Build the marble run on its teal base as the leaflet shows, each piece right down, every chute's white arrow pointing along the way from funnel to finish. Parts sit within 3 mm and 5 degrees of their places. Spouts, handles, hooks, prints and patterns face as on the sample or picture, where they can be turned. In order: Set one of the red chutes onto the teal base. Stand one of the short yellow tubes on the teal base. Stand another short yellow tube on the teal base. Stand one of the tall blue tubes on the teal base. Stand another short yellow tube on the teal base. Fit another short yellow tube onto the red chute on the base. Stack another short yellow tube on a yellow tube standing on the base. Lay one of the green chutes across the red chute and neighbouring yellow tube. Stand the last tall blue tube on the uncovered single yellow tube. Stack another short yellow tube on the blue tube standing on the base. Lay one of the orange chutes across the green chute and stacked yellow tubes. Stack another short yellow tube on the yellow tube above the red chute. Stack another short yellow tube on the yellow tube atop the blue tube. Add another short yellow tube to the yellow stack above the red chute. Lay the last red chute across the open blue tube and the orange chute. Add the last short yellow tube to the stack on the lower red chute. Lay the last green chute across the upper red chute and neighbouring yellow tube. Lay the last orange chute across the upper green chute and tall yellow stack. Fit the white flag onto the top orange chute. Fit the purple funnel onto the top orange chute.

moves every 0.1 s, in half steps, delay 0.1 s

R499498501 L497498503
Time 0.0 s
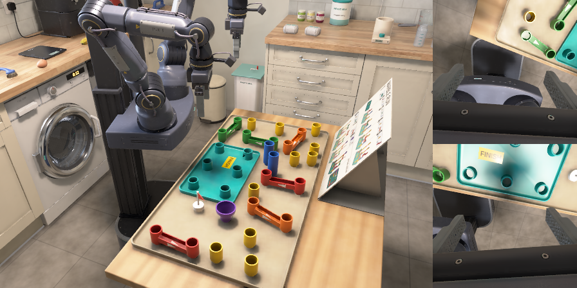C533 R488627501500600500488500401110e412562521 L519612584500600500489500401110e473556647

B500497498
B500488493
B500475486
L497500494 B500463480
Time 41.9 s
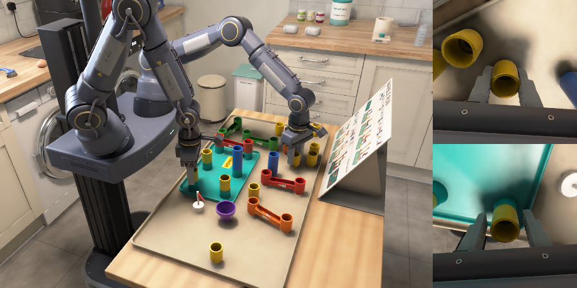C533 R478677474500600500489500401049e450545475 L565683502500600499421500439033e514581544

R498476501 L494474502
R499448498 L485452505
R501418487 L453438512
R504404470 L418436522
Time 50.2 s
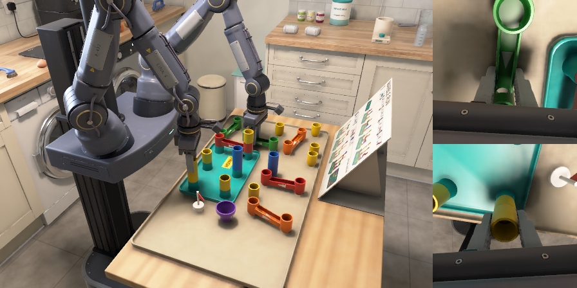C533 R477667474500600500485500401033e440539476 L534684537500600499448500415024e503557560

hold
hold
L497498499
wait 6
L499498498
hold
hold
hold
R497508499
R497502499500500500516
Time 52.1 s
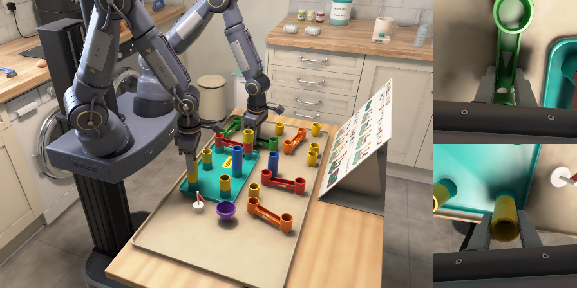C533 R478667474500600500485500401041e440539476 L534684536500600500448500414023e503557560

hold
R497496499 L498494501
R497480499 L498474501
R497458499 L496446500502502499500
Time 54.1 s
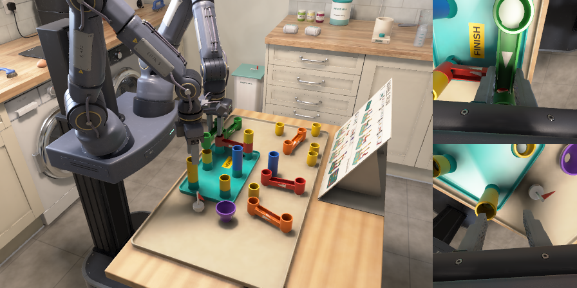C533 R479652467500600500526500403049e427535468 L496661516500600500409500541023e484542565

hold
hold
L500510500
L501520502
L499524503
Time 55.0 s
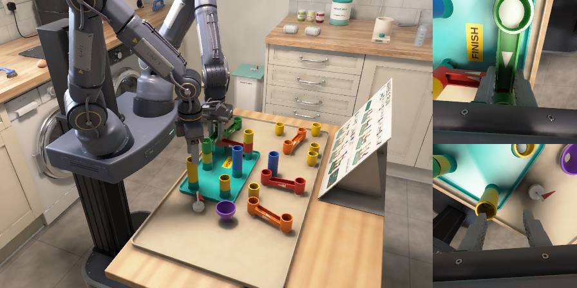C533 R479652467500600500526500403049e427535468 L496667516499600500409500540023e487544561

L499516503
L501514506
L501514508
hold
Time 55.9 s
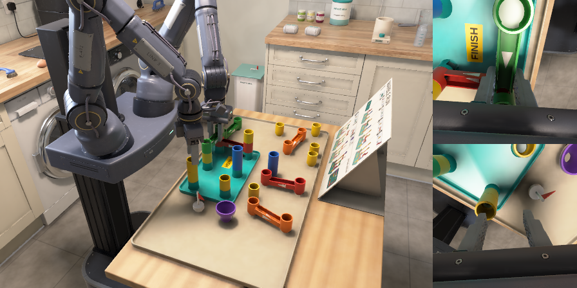C533 R479652467500600500526500403049e427535468 L496668516500600500409500541023e488545561

hold
hold
L498498501
L498494501
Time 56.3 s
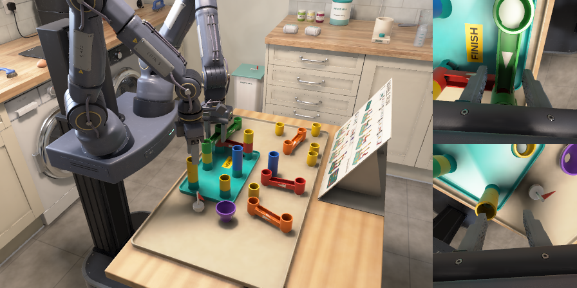C533 R480652467500600500526500403049e427535468 L496668516500600500409500541047e488545560

L500474500
L504452500500498500500
L529430501500490500500
L558426503500482500500
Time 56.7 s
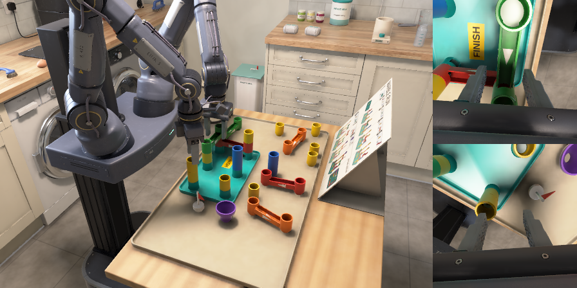C533 R480652467500600500526500403049e427535468 L497663516500600500408500540049e486543564

L594448505500474500500
R503498503 L619480507502466499500
R523494508 L632498508502462499500
R548492516e535508520 L634502507500462500500
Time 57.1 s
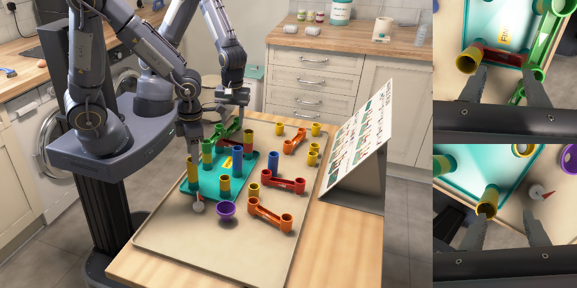C533 R480652467500600500526500403049e427535468 L514653517500600500403500524049e487543570

R583498530e565518531 L635506509499462498500
R609508540e588532536 L631514511499462498500
R621516543e598544536 L626528509499462498500
R628518545e596554537 L625540507500464500500
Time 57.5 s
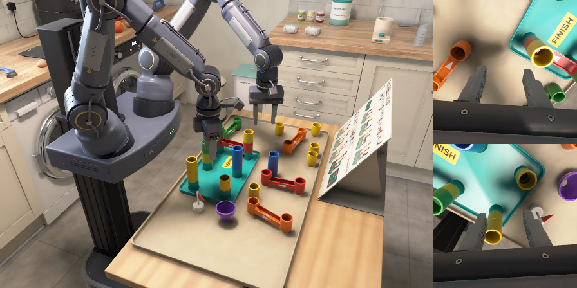C533 R495652472500600499526500403049e439539473 L542654519500600500400500497049e497551566

R628516545e594562536 L618546506499466498500
R628516545e589570534 L609548505501468497500
R626514546e588578532 L582546504501476497500
R619516542e580584529 L551540502499486498500
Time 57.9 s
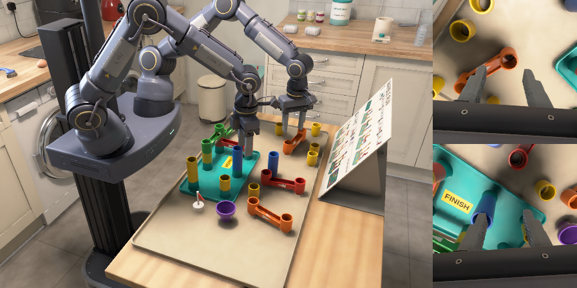C533 R522656481499600499526500403049e458551481 L567663520499600500404500472049e510566559

R594522531501500497500e566578522 L524524500499492498500
R561528519
R528518510
hold
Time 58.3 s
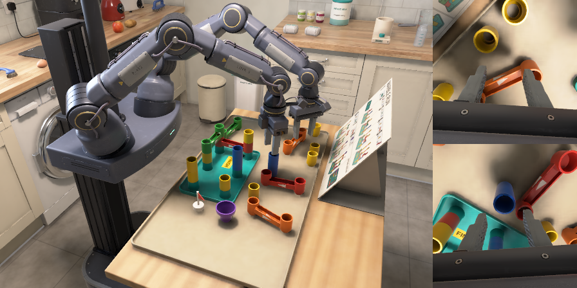C533 R542661488499600500526500403049e472566485 L574669521500600500406500465049e515574557

hold
hold
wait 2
R497496497
hold
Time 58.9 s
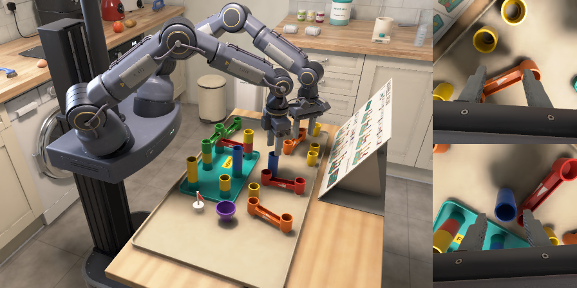C533 R543662489500600500526500403049e473568486 L574669521500600500406500465049e515574557

hold
hold
R497524499
R499548498
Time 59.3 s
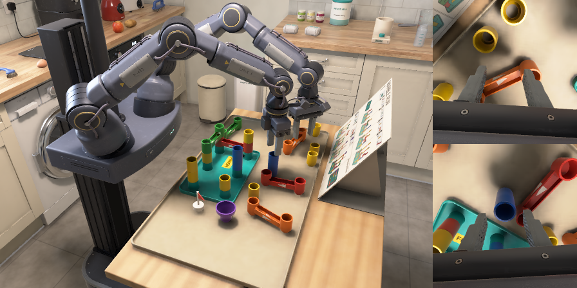C533 R543661488500600500526500403049e473567486 L574669521500600500406500465049e515574557

R497564499
R497558499
R496536500
R497512499
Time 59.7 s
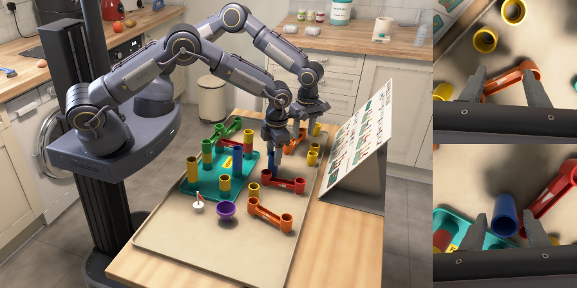C533 R543673488500600500526500403049e476573486 L574669521500600500406500465049e515574557

hold
R497498499500500500460
R497498499500500500460
R497498499500500500460
hold
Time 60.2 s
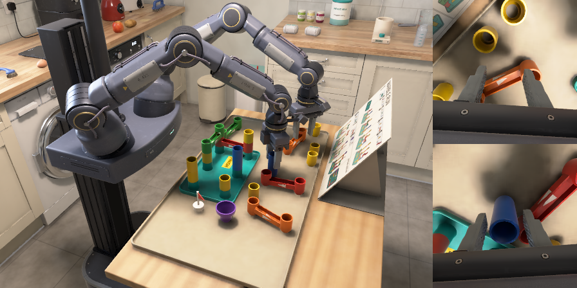C533 R543674488500600500526500403049e476574486 L574669521500600500406500465049e515574557

R498498501500500500465
hold
hold
R497498499
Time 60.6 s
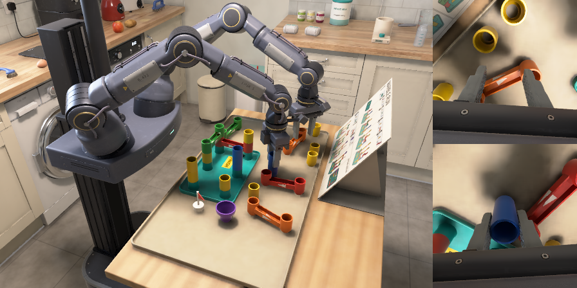C533 R543674488500600500526500403033e477574486 L574669521500600500406500465049e515574557

hold
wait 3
R497474499
R496446500 L498498496
R489412494 L503492481
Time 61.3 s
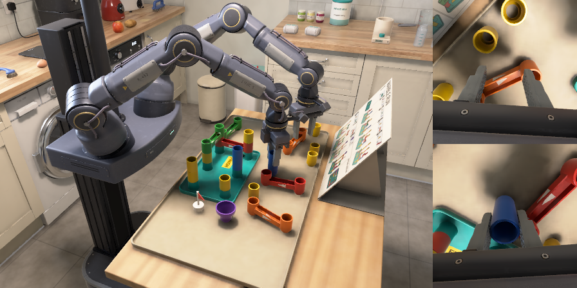C533 R543673488500600500526500403033e476573486 L574669521500600500406500465049e515574557

R474396485 L509488459
R440408463 L516492432
R407438442 L521504417
R389462430 L517516427
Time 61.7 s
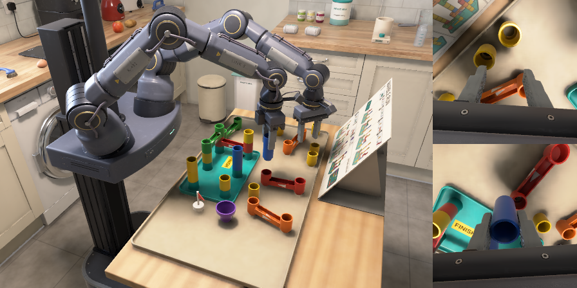C533 R535653483500600500526500403033e467560483 L577668511500600500406500465049e515578552

R385470430 L511522450
R383478431 L504516474
R393490435e430456465
R414506448
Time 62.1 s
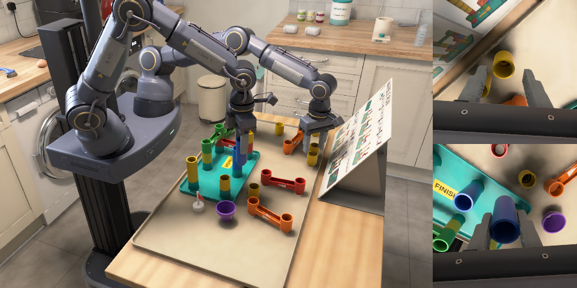C533 R513648469500600500526500403033e450545473 L579672502500600500406500465049e517589543

R444520467
R473518483
hold
R496498502
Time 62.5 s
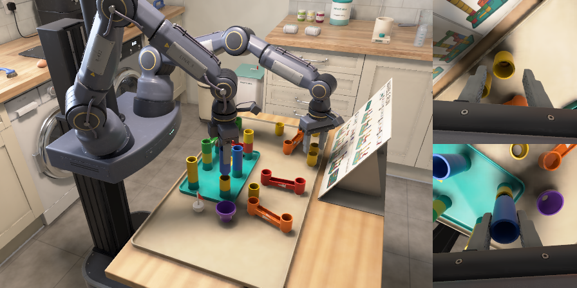C533 R503651463500600500526500403033e443541469 L579672502500600500406500465049e517589543

hold
L498498501
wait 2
R499500503
hold
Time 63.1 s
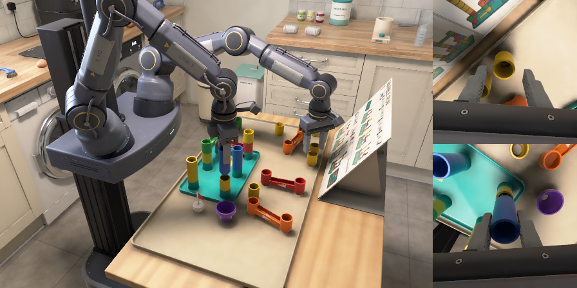C533 R503651463500600500526500403033e443541469 L580672502500600500406500465049e517589543

hold
hold
R497510499 L499520503
R497520499 L500544504
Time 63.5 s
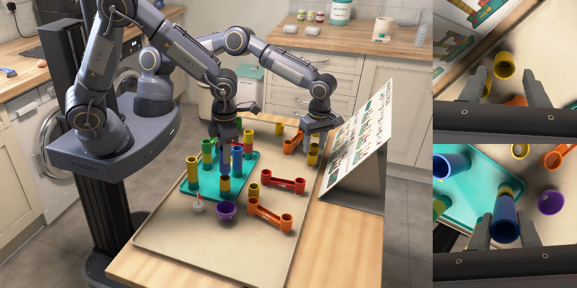C533 R503651463500600500526500403033e443541469 L580672502500600500406500465049e517589543

R497524499 L500560504
R498520501 L498552501500500500460
R496520502 L496532500500500500460
R496520502 L498510501499500498460
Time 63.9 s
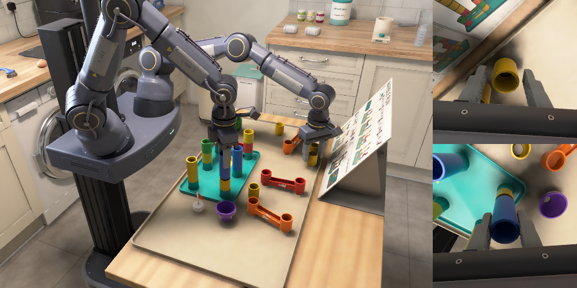C533 R503655463500600500526500403033e445543469 L580682502500600500406500465049e519595542

R496518500 L498500501499500498460
R496518500
hold
hold
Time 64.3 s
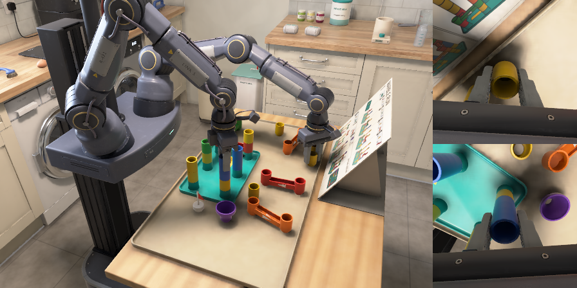C533 R503658463500600500526500403033e447544469 L580683502500600500406500465033e519595542

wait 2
R498508501
R498502501500500500516
R498500501
L498500501500500500500
hold
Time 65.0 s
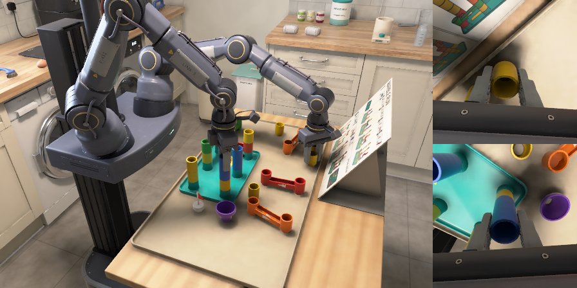C533 R503658463500600500526500403033e447544469 L580683502500600500406500465033e519595542

hold
hold
R498494501 L496496502
R498476501 L494476501
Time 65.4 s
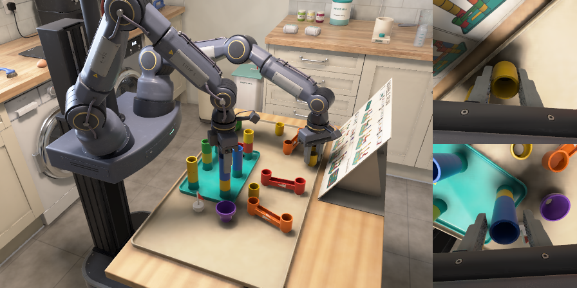C533 R503658463500600500526500403049e447544469 L580683502500600500406500465033e519595542

R498452501 L484452498
R501420497500504500500 L452436490
R512404488500512500500 L416434482
R540424461500538500500 L390438478
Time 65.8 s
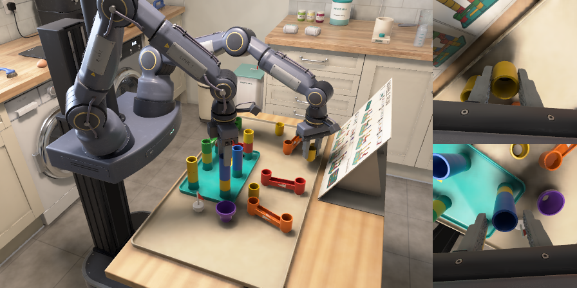C533 R503649463500600500525500403049e441541469 L576676501500600500406500465033e516587544

R568464436500564500493 L381444477
R581514426501574502500 L378446474
R577554432500570500500 L377446473
R566582441499560498500e594572496 L378446474
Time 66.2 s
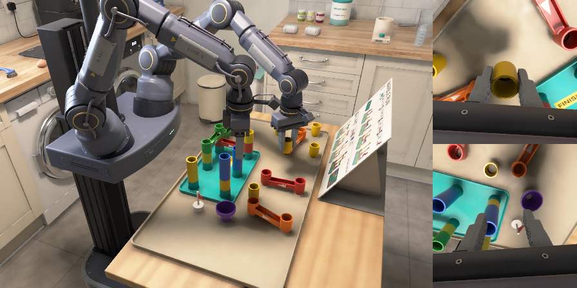C533 R515640452500600500488500401044e448544469 L553664496501600500406501465033e505565545

R558596447499554498500e589580494 L376446475
R553600451499550498500 L379446476
R546596456499546498500 L388452477
R536580467499534498500 L409472481
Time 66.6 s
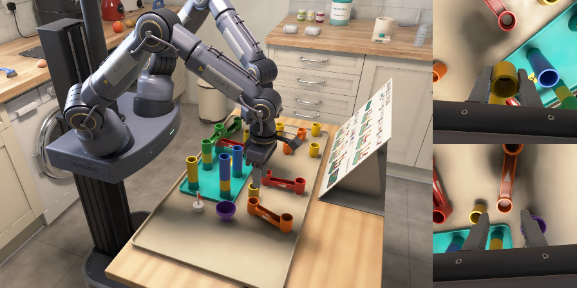C533 R528658440499600500450500413042e465560467 L528653491501600500406501465033e492552547

R520560481499520498500 L435492487
R508532494 L467502495
L487500499
hold
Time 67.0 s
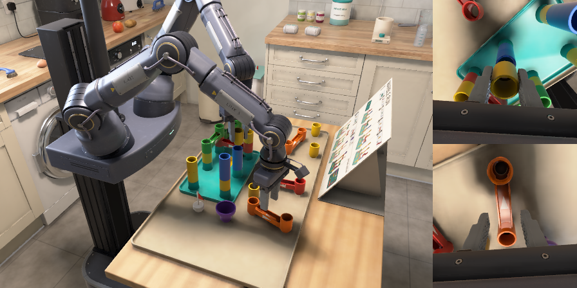C533 R533670435500600500436500423042e473571465 L514650488500600500406500465033e485547547

R498498501500500500500
hold
hold
R503514497 L498510501
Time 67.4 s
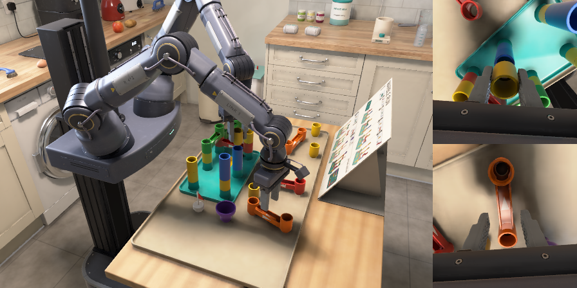C533 R533671435500600500436500423042e473571465 L514650488500600500406500465033e485547547

R509528492 L498520501
R512544488 L498524501
R514550487 L500522500
R512546488 L499520503
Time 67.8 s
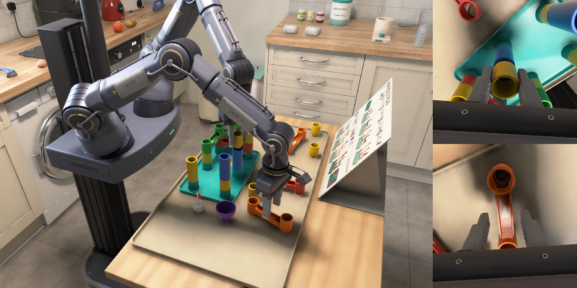C533 R535676434500600500436500423042e475575463 L514653488500600500406500465033e486548545

R509536492500500500460 L497520503
R505520496499500498460 L497518503
R500508500499500498460 L497518503
L497516503
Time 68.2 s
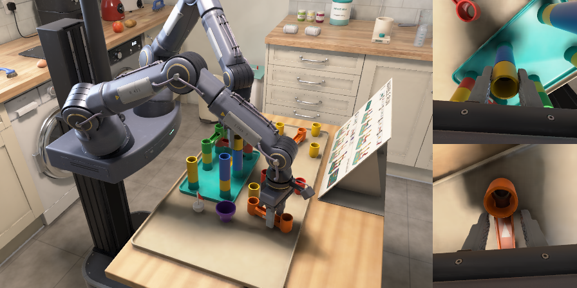C533 R537684432499600500436500423042e478582461 L514656488500600500406500465033e487549544

R499498503500500500473
hold
hold
R500498500
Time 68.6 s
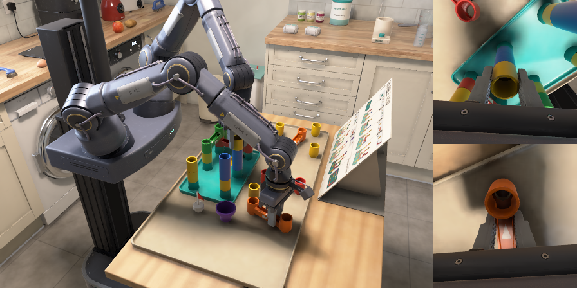C533 R537684432500600500436500423023e478582461 L514657488500600500406500465033e487550544

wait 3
L499506503
L498502501500500500516
L498500501
hold
hold
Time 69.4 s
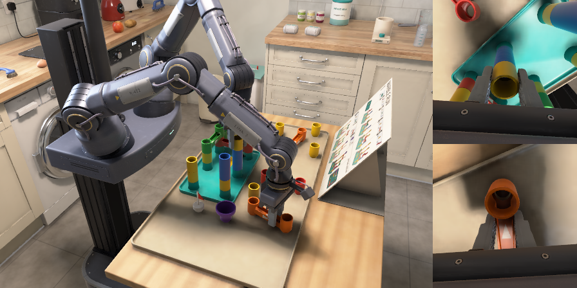C533 R537684432500600500436500423023e478582461 L514657488500600500406500465033e487550544

hold
hold
R498494501 L498494501
R498476501 L498476501
R497454503 L501452502
